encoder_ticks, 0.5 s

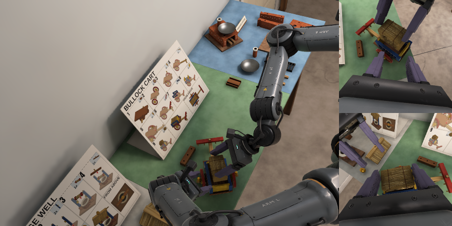R joints 68 9 -102 110 -33 -65 -64, 401 161 178, 61 47 -64, 60 -80 0, 77. L joints 109 56 -145 101 -26 42 -154, 417 248 177, -20 -67 -71, -91 39 -12, 54. Torso joints 572. Base. Camera 141 681 1234, 39 -48 -79, -85 -51 -12
2822,2148,885,3299,1675,1312,1323,77,3292,2683,393,3202,1755,2531,292,54,572,0,0,2048

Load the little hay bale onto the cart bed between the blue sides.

2848,2133,814,3277,1765,1325,1307,74,3292,2683,393,3202,1755,2531,292,54,572,0,0,2048
